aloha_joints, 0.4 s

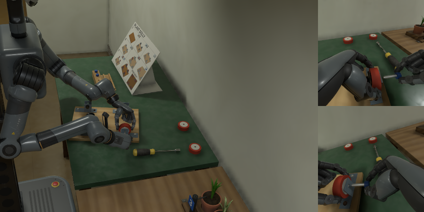R joints -28 14 -1 131 27 -55 51, 446 -257 862, 28 66 -69, 84 -52 -16, 3, tips 17 33 123, 25 60 124, 6 45 64, -14 43 57. L joints 27 16 -61 101 14 -52 78, 476 -173 865, -17 -59 -79, -98 19 7, 34, tips 17 -11 124, 26 -78 125, 6 -45 64, -14 -42 57. Torso joints 685. Base. Camera 20 -1522 2022, 34 74 -58, 93 -36 9
[0.465, 0.281, -1.060, 1.756, 0.247, -0.909, 1.361, 0.36, 0.017, -0.011, 0.124, 0.026, -0.078, 0.125, 0.006, -0.045, 0.064, -0.014, -0.042, 0.057, -0.486, 0.249, -0.015, 2.281, 0.480, -0.953, 0.885, 0.03, 0.017, 0.033, 0.123, 0.025, 0.060, 0.124, 0.006, 0.045, 0.064, -0.014, 0.043, 0.057, 0.685, 0.000, 0.000, 0.000]

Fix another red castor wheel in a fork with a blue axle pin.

[0.465, 0.281, -1.059, 1.757, 0.247, -0.910, 1.361, 0.20, 0.024, -0.055, 0.111, 0.022, -0.035, 0.108, 0.006, -0.045, 0.064, -0.013, -0.042, 0.057, -0.483, 0.244, -0.027, 2.278, 0.476, -0.944, 0.880, 0.00, 0.021, 0.048, 0.118, 0.024, 0.046, 0.119, 0.006, 0.045, 0.064, -0.013, 0.042, 0.057, 0.685, 0.000, 0.000, 0.000]
